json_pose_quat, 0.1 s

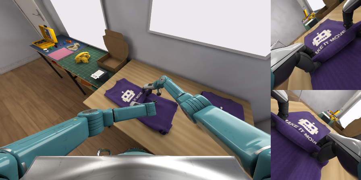R 571 -93 20, -8 7 -99, 54 84 1, 4, tips 17 39 123, 21 58 125, 4 58 125. L 428 -3 20, 10 -5 -99, -54 -84 -1, 3, tips 17 -41 122, 23 -58 125, 4 -59 125. Base. Head 0 52. Camera 124 0 656, 62 0 -79, 0 -100 0
{"right": {"position": [0.571, -0.093, 0.020], "rotation": [0.047, -0.281, -0.958, -0.021], "gripper": 0.004, "thumb": [0.017, 0.039, 0.123], "index": [0.021, 0.058, 0.125], "middle": [0.004, 0.058, 0.125]}, "left": {"position": [0.428, -0.003, 0.020], "rotation": [0.009, 0.958, -0.281, 0.053], "gripper": 0.003, "thumb": [0.017, -0.041, 0.122], "index": [0.023, -0.058, 0.125], "middle": [0.004, -0.059, 0.125]}, "base": [0.000, 0.000, 0.000], "head": [0.000, 0.908]}

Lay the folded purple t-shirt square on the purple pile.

{"right": {"position": [0.571, -0.094, 0.023], "rotation": [0.048, -0.281, -0.958, -0.020], "gripper": 0.000, "thumb": [0.021, 0.074, 0.104], "index": [0.019, 0.032, 0.112], "middle": [0.005, 0.046, 0.119]}, "left": {"position": [0.428, -0.003, 0.024], "gripper": 0.000, "thumb": [0.021, -0.074, 0.104], "index": [0.020, -0.035, 0.113], "middle": [0.005, -0.046, 0.119]}}
